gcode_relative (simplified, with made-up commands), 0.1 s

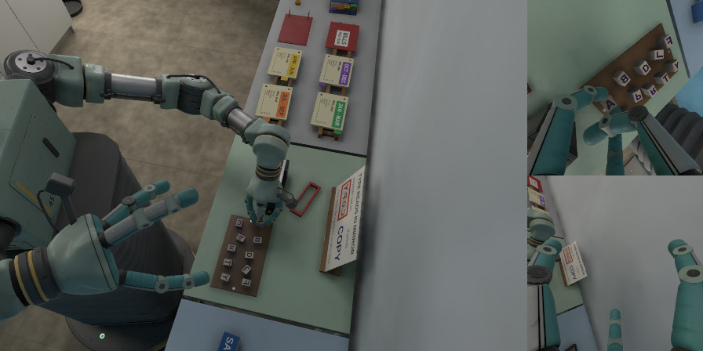R 431 -220 528, 88 43 -20, 47 -82 32, 142, tips 0 -82 147, 71 41 147, -71 41 147. L 538 -22 61, -15 -44 -88, -29 -84 47, 29, tips 0 -28 102, 17 -10 146, -17 -10 146. Camera 526 -412 959, 3 51 -86, 100 -6 0

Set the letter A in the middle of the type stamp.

T2 G91 G1 X5.4 Y13.4 Z16.3 A1.0 B-1.4 C0.1 S14.0
